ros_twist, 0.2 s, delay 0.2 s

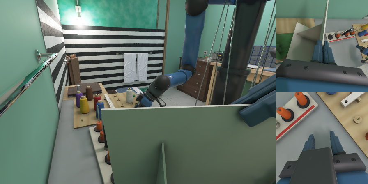R 474 -309 77, 38 -48 -79, -79 -62 0, 44. L 710 133 353, 41 -60 -69, -70 -69 18, 7. Base. Camera 937 132 443, -70 -62 -36, -67 74 2

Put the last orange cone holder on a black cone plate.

right_twist: {linear: {x: -0.195, y: -0.105, z: -0.002}, angular: {x: 0.00, y: 0.04, z: -0.48}}
right_gripper: {position: 0.044}
left_twist: {linear: {x: 0.000, y: 0.000, z: 0.000}, angular: {x: 0.00, y: 0.00, z: 0.00}}
left_gripper: {position: 0.000}
cmd_vel: {linear: {x: 0.000, y: 0.000}, angular: {z: 0.00}}
